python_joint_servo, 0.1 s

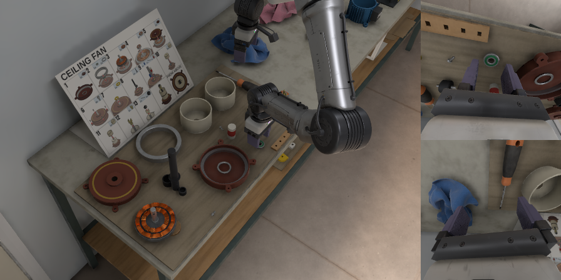R joints -41 9 -46 133 -23 -97 80, 60 -55 137, 0 0 -100, 67 74 0, 94. L joints 8 58 -84 124 14 -67 25, 125 257 48, 0 0 -100, 83 56 0, 46. Torso joints 561. Base. Camera 525 1046 1105, -18 -60 -78, -96 29 0
right.servo_j([-0.711, 0.150, -0.794, 2.318, -0.400, -1.689, 1.404])
right.gripper.move(0.094)
left.servo_j([0.132, 1.021, -1.461, 2.157, 0.247, -1.162, 0.441])
left.gripper.move(0.046)
torso.move(0.561)
base.move(0.000, 0.000, 0.000)

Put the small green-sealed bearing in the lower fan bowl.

left.servo_j([0.128, 0.999, -1.461, 2.112, 0.244, -1.139, 0.435])
left.gripper.move(0.040)
